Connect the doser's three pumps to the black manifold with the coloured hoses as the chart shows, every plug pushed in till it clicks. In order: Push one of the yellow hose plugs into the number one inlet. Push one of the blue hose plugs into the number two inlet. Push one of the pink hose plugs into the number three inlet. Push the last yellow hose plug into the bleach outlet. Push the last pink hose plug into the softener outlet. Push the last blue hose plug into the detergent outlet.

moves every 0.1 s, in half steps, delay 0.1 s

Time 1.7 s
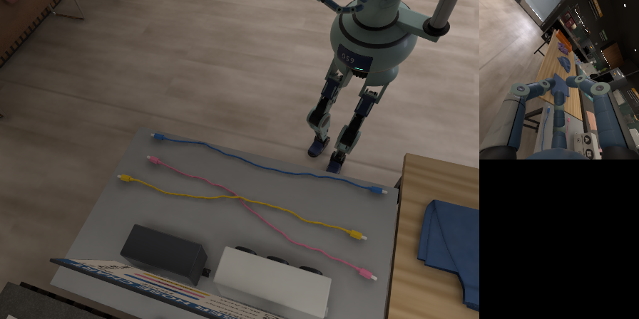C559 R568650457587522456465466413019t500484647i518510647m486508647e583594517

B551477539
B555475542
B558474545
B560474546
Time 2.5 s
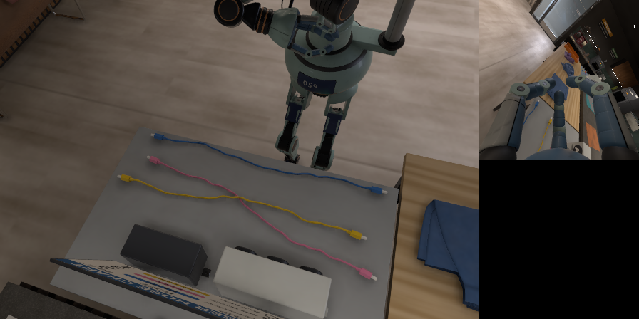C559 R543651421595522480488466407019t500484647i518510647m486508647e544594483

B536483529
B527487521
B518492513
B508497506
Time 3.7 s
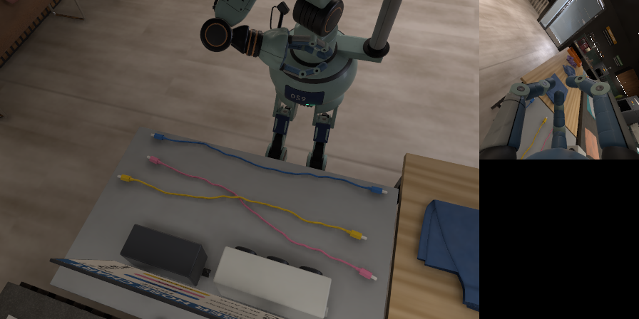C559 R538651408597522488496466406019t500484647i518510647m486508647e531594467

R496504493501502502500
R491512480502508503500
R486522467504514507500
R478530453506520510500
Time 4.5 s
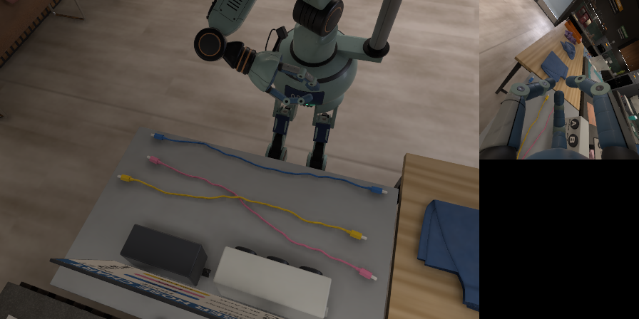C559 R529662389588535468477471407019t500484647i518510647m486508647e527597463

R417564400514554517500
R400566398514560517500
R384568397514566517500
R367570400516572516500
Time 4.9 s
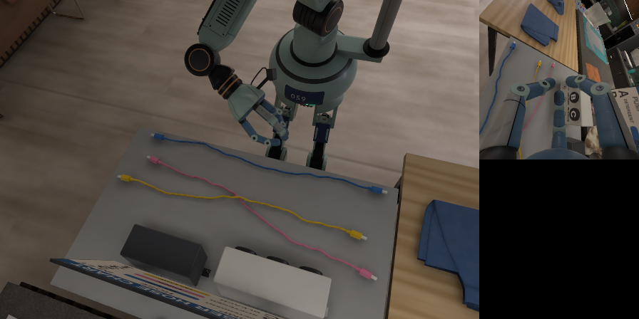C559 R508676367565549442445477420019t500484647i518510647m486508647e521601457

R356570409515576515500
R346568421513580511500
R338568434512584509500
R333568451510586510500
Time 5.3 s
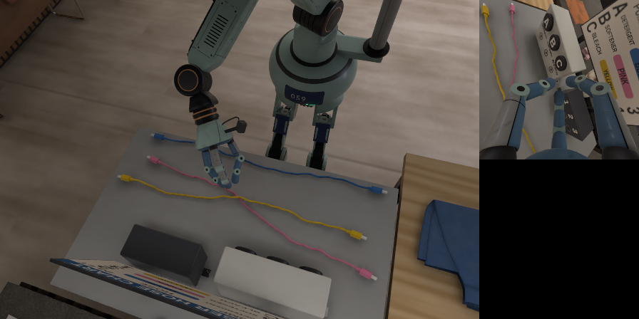C559 R475692347522560423412479458019t500484647i518510647m486508647e513608449

R339568470508586510500
R346568487507588508500
R356568504507588508500
R374568520505584509500
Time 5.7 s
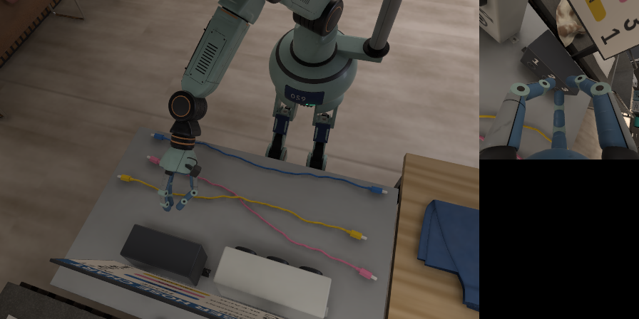C559 R443705341477565428403476509019t500484647i518510647m486508647e507618440

R390566533505580509500
R408562544505578509500
R426558552505574509500
R445556558506568510500
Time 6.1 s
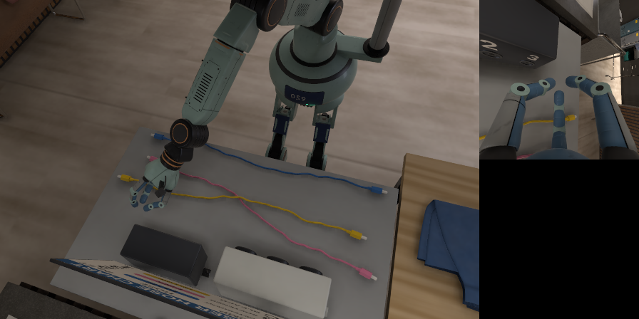C559 R416722351436565460430470565019t500484647i518510647m486508647e502629431

R461552563506562510500
R476546564506556510500
R488538561506550510500
R495534557508546510500
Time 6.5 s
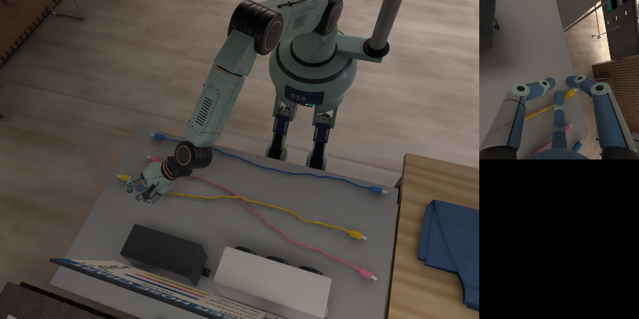C559 R408731363422562490461465585019t500484647i518510647m486508647e500641424

R500528550507538508500
R505522538506530506500
R508516530504524507500
R505510522503516505500
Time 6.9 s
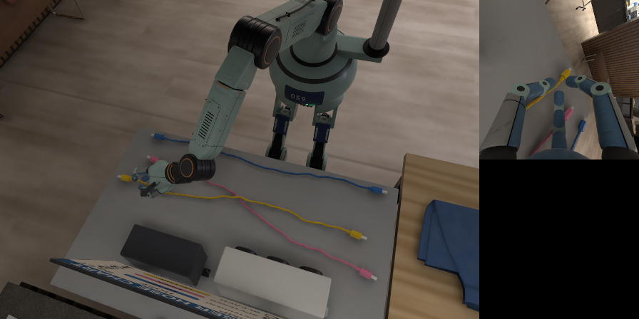C559 R408737375420558515489460591019t500484647i518510647m486508647e499649420

R501506511504508503500
R500502504
R501500502500502500500
hold
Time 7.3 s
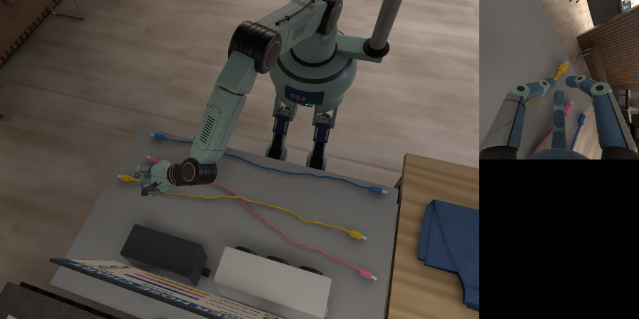C559 R408739378420556523497458591019t500484647i518510647m486508647e499651419

R500500500
R496502500
R485508506
R475514512
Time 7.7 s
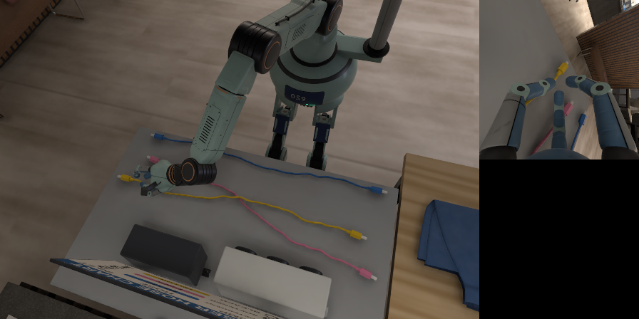C559 R408739378420556523497459591019t500484647i518510647m486508647e499652419

R468518516
R466522517
R468522516
R471522514
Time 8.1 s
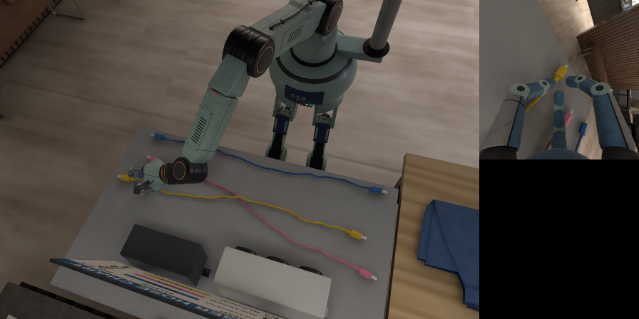C559 R401743381420556523497458591019t500484647i518510647m486508647e495656420

R475522512
R482518508
R490518506
R493514504
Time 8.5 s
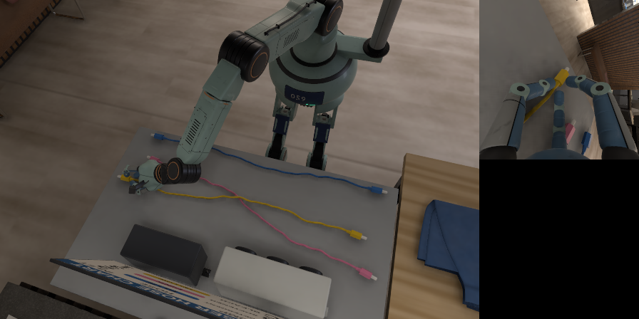C559 R396747384420556523497458591019t500484647i518510647m486508647e491660421

hold
R498504501
Rt500498501
Rt500497502
Rt500496502m499498500
Rt500495503m499498501
Rt500494503m499499501
Rt500493503
R498504501t500493502m499500500
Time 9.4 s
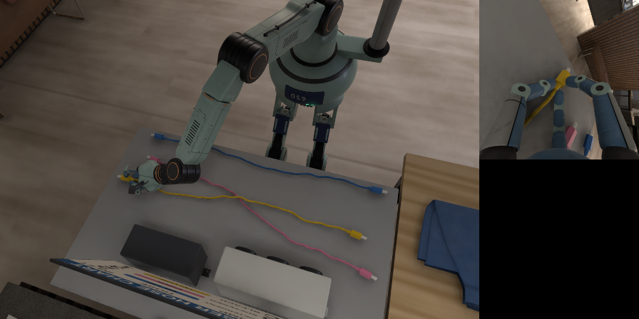C559 R395748384420556523497459591018t500485647i518510647m487507647e491662421

R497502502t500493501m499501500
R496498500t500493500m499501499
Rt500495500m500501500
Rt500499500
Rt500504500
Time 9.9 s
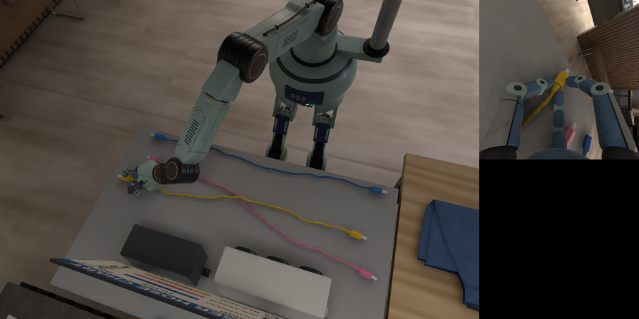C559 R395748384420556523497459591021t500480647i518510647m486508646e491661421

Rt500507500
Rt500510499
Rt500505500
Rt500506500m507496500
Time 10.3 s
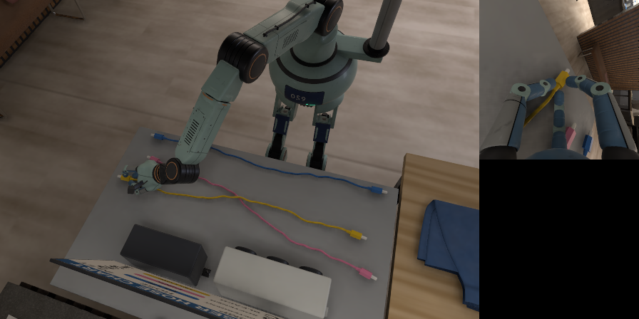C559 R395748384420556523497459591017t500487647i518510647m486508647e490661421

Rm509495499
Rt500506500m512493498
Rt500507499m514490496
Rt500509497m515488493
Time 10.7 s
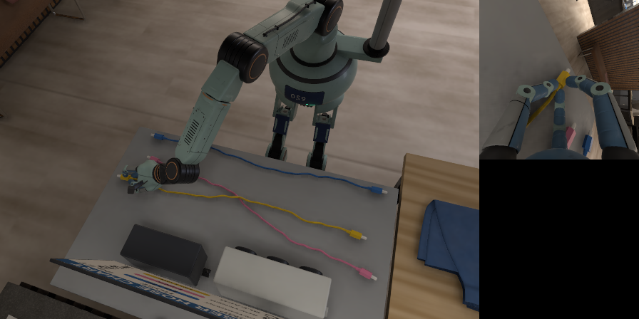C559 R395748384420556523497459591013t500490648i518510647m489508649e491661421

Rt500510494m518485488
Rt500511492m516485488
Rt500512489m513485489
hold
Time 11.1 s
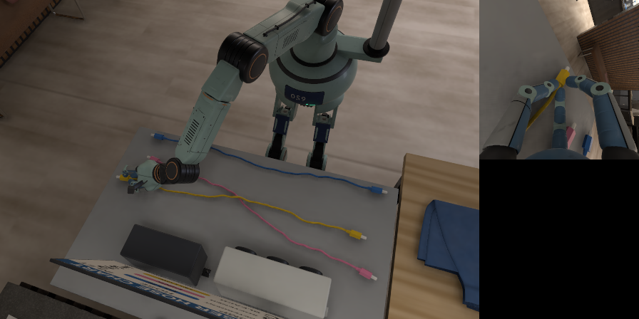C559 R395748384420556523497459591011t500490648i518510647m492507649e491661421

hold
hold
hold
R500482500500498500500
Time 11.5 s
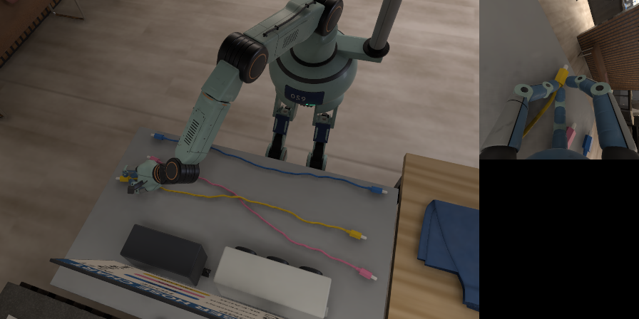C559 R395748384420556523497459591011t500491645i518510647m492507649e490661421

R498462501500496500500
R497446502500486500500
R497444504500478500500
R499464503500484500500
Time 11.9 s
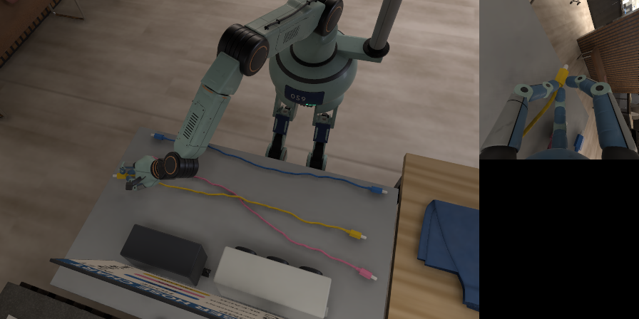C559 R394741384419556519492458591011t500491645i518510647m492507649e491654423

hold
hold
hold
hold
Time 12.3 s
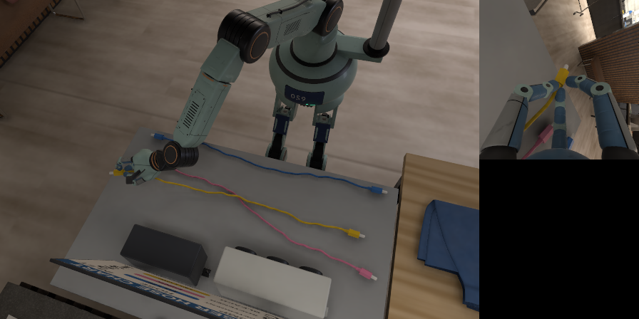C559 R394736384418556513486458590011t500491645i518510647m492507649e492648425

R497484502500484500500
R495472503500468500500
R500472504500464500500
R506480499499464498500
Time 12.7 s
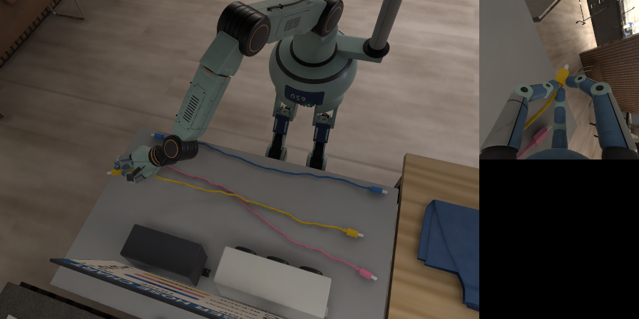C559 R393733384417555503476458587011t500491645i518510647m492507649e492643428

R510484490499462498500
R516486484500462500500
R522490481500464500500
R525492479499464498500
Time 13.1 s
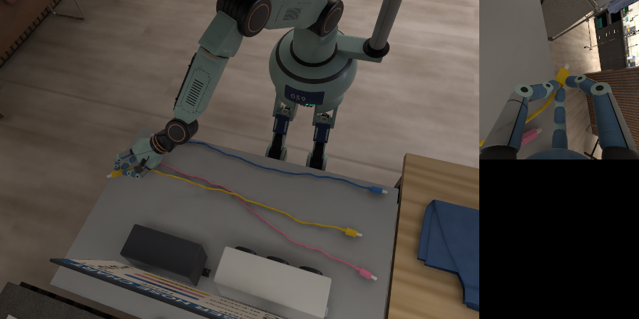C559 R396729382419555480452458577011t500491645i518510647m492507649e493634434

R529494475499462498500
R532494471500462500500
R534498467500464500500
R537498464498464501500
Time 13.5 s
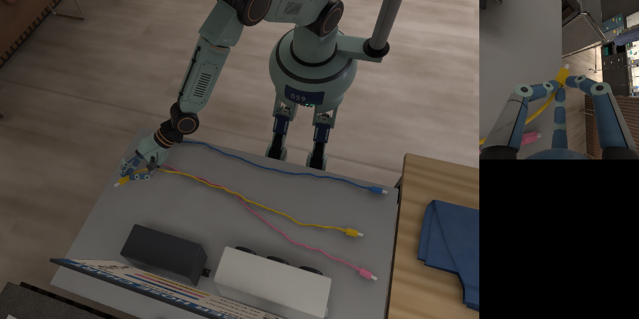C559 R402728377426556461435458564011t500491645i518510647m492507649e493630438

R540500462497462499500
R545500461499460498500
R553504459500462500500
R561506457500462500500
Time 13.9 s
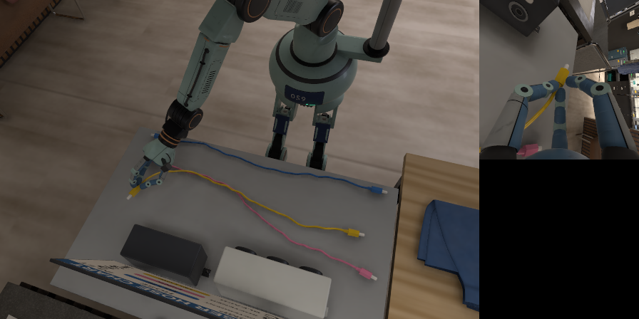C559 R410728369439555443420458544011t500491645i518510647m492507649e493628439

R572506456499464498500
R585506455499468498500
R595510461500476500500
R596514467498484501500
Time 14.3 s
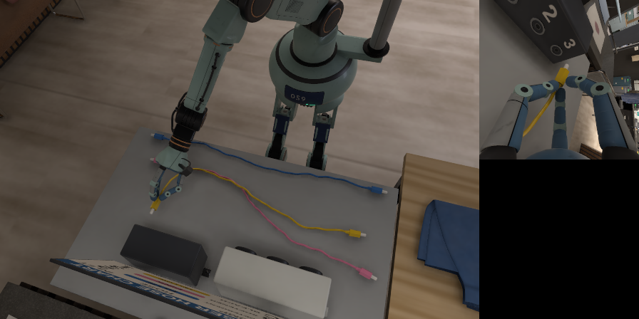C559 R425729359457556429412458521011t500491645i518510647m492507649e496628438

R596516472
R594518475499500498500
R579520474
R563522470500502500500
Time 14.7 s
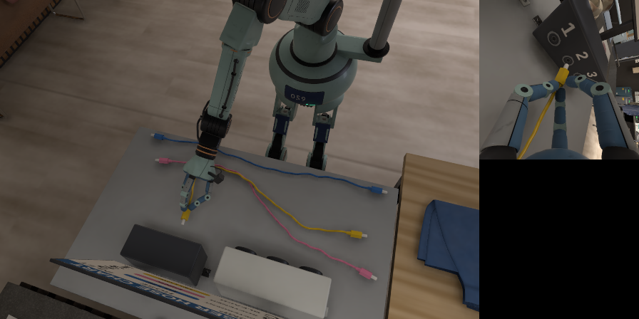C559 R447732352463555425410458513011t500491645i518510647m492507649e504626433

R537524468
R516522471
R505512484
R502502495
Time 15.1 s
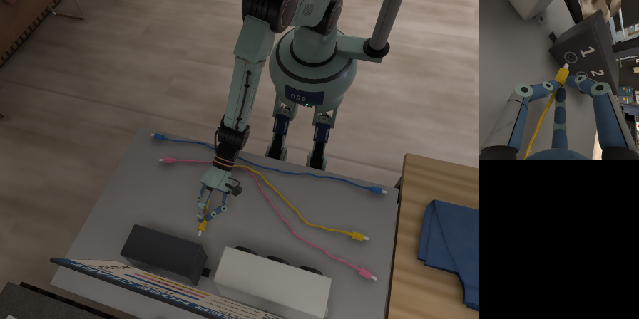C559 R458738345462555425410458515011t500491645i518510647m492507649e508629427

hold
hold
hold
R493502492502506499500
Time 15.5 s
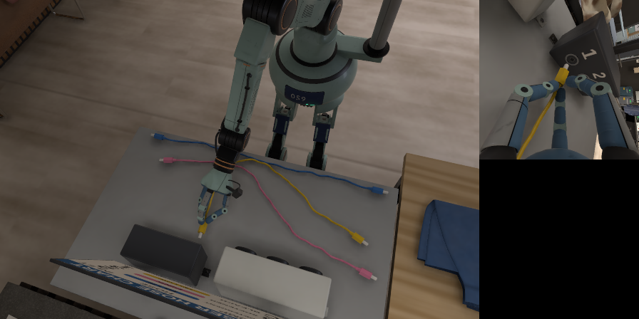C559 R458738344463555425410459514011t500491645i518510647m492507649e508630427

R489502483504510500500
R488500479506510499500
R491500480503508498500
R494500481
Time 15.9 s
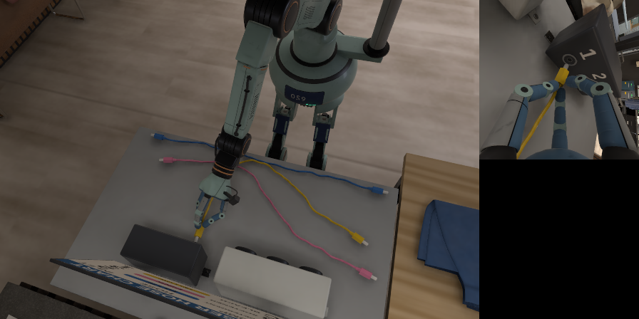C559 R456738341459557429411459518011t500491645i518510647m492507649e509631425

R494500481
R496500484
R496500489
R497500495
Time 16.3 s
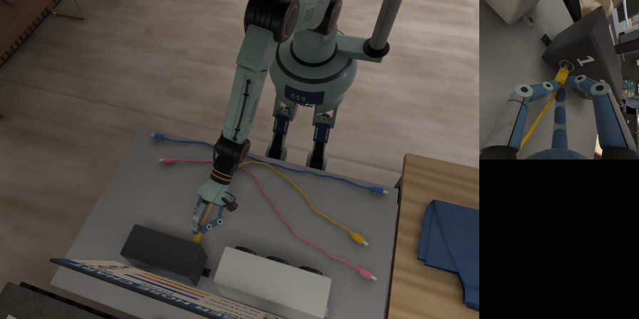C559 R455738337458558430411459519011t500491645i518510647m492507649e509633424

R498498497
hold
hold
R499500498
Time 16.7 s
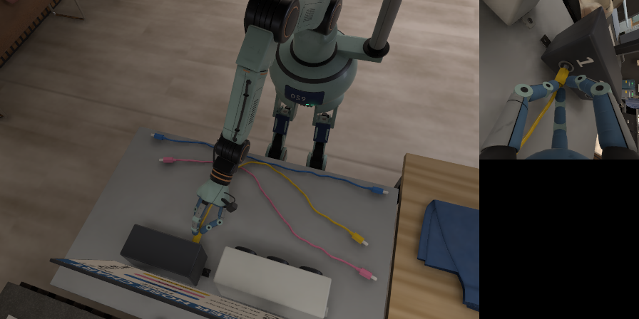C559 R455738336458558430411459519011t500491645i518510647m492507649e509633423

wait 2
R497498490502502499500
R494496485
R493494479
R492498477t500502504m502495496
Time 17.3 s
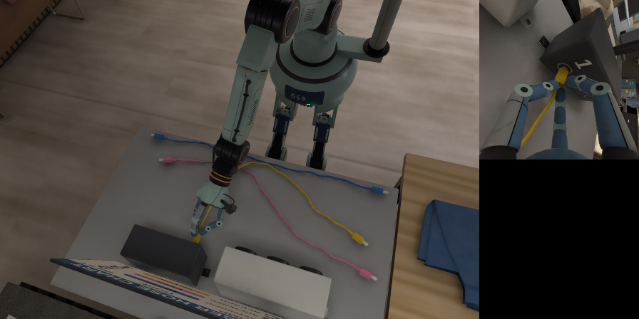C559 R454738335458559431411459520011t500491644i518510647m492507649e509633423

R493498474t500505504m502492495
R492500473t500509502m502490494
R486504476t500509500m504488493
R486510483t500510496m509485491
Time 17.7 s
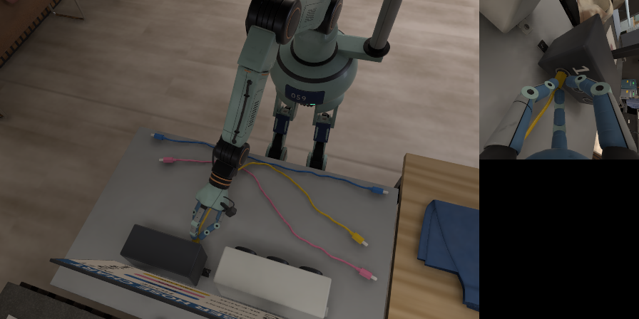C559 R455737333458559431411459519014t500490651i518510647m487507647e509634422

R489512488t500512490m515484491
R491512491
R494512497501500502500
R499512503
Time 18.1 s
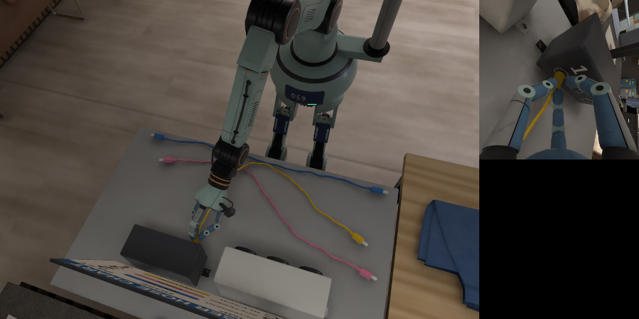C559 R454737333458559431411459520015t500488649i518510647m487505647e509634422

R500512504
R498512505
hold
hold
